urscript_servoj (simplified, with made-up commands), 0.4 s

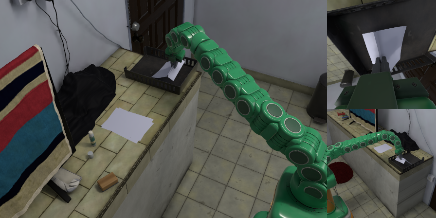R joints 5 24 11 0 -14 30 -119, 856 -376 93, 16 -23 -96, 99 3 16, 6. Camera 255 867 1132, 34 -62 -71, -88 -47 -1
servoj([0.0927, 0.4257, 0.1872, 0.0069, -0.2389, 0.5215, -2.0742])
rq_move(240)

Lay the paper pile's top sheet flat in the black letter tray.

servoj([0.1431, 0.4769, 0.1545, -0.0341, -0.1876, 0.5736, -2.0789])
rq_move(234)
